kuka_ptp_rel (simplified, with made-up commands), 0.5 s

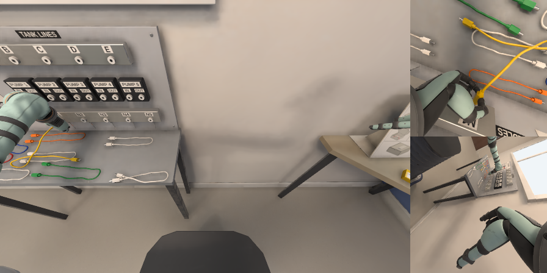R joints -20 81 59 112 149 -100 -36, 343 -442 1155, 45 -12 -88, 26 97 0, 60, tips 13 -11 103, 13 89 104, 5 36 63. L joints 43 67 -20 60 75 -81 -90, 562 654 958, 45 79 -42, -7 50 86, 4, tips 13 -26 90, 16 -48 91, 5 -38 52. Torso joints 257. Base. Head 0 43. Camera 131 0 1381, 65 0 -76, 0 -100 0

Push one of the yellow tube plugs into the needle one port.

R: PTP_REL {A1 0.08, A2 0.11, A3 -0.21, A4 -0.10, A5 -0.06, A6 0.11, A7 -0.09}
R: GRIP(60.7)
L: PTP_REL {A1 -0.57, A2 -0.36, A3 0.06, A4 0.84, A5 -2.24, A6 2.34, A7 2.47}
L: GRIP(0.0)
L: SET_thumb({thumb_x 1.6, thumb_y -4.4, thumb_z -2.2})
L: SET_index({index_x 0.4, index_y 1.9, index_z -1.2})
